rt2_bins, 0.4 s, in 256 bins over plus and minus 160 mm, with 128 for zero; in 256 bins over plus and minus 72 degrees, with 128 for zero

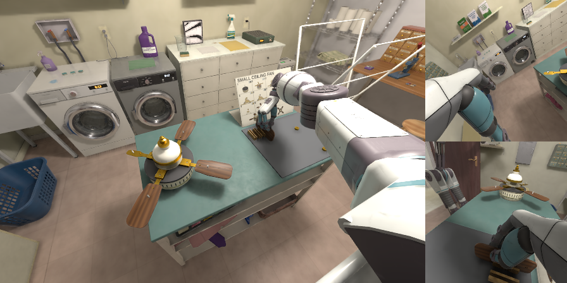R 645 -614 84, -41 1 -91, 2 100 1, 0, tips 21 47 152, 34 67 154, 9 67 154. L 455 477 558, 0 0 -100, -100 0 0, 119, tips 21 14 152, 30 -130 154, 6 -130 154. Base. Head -25 46. Camera 150 -34 686, 63 -29 -72, -42 -91 0

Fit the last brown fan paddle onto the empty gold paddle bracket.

0 129 128 159 128 128 128 255 128 128 128 128 128 128 128 128 128 128 128 128 128 128 128 0 128 128 128 128 128 128 128 128 128 128 128 128 128 128
